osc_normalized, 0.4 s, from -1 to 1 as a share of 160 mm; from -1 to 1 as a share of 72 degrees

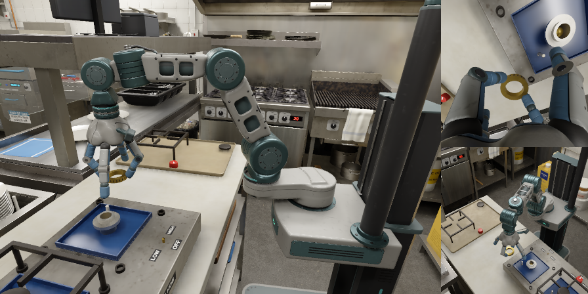R 619 159 1054, 0 0 -100, 98 20 0, 49, tips 0 -33 157, 97 0 156, 0 35 157, -98 0 155. Base. Camera 268 750 1400, 10 -92 -39, -99 -12 2

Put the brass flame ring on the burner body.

[-0.152, 0.531, 0.031, 0.006, -0.001, 0.025, 0.57, 0.000, 0.000, 0.000, 0.000, 0.000, 0.000, 0.000, 0.000, 0.000, 0.000, 0.000, 0.000, 0.000, 0.000, 0.000]
